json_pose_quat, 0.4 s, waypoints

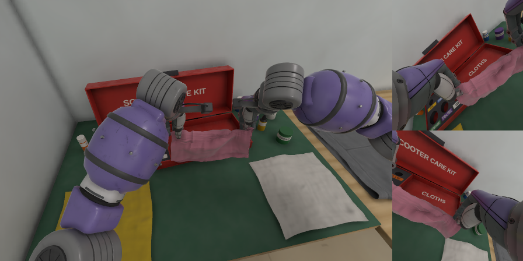R 601 -56 167, 0 0 -100, 97 -26 0, 0, tips 12 49 120, 20 51 124, 4 54 124, -12 49 122. L 638 134 167, 0 0 -100, -97 26 0, 0, tips 16 -39 123, 22 -50 126, 5 -53 126, -13 -47 122. Base. Camera 239 211 550, 70 -23 -68, -31 -95 0
{"right": {"position": [0.601, -0.056, 0.167], "rotation": [0.001, -0.793, -0.609, 0.002], "gripper": 0.000, "thumb": [0.012, 0.049, 0.120], "index": [0.020, 0.051, 0.124], "middle": [0.004, 0.054, 0.124], "ring": [-0.012, 0.049, 0.122]}, "left": {"position": [0.638, 0.134, 0.167], "rotation": [0.001, 0.609, -0.793, -0.001], "gripper": 0.000, "thumb": [0.016, -0.039, 0.123], "index": [0.022, -0.050, 0.126], "middle": [0.005, -0.053, 0.126], "ring": [-0.013, -0.047, 0.122]}, "base": [0.000, 0.000, 0.000]}

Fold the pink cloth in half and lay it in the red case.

{"right": {"position": [0.609, -0.070, 0.150], "rotation": [0.000, -0.760, -0.650, 0.002], "thumb": [0.020, 0.079, 0.101], "index": [0.020, 0.031, 0.113], "middle": [0.005, 0.042, 0.119], "ring": [-0.012, 0.050, 0.122]}, "left": {"position": [0.629, 0.123, 0.150], "rotation": [0.001, 0.651, -0.759, -0.001], "thumb": [0.021, -0.077, 0.101], "index": [0.017, -0.022, 0.110], "middle": [0.005, -0.040, 0.118], "ring": [-0.013, -0.046, 0.122]}, "base": [-0.001, 0.000, 0.000]}
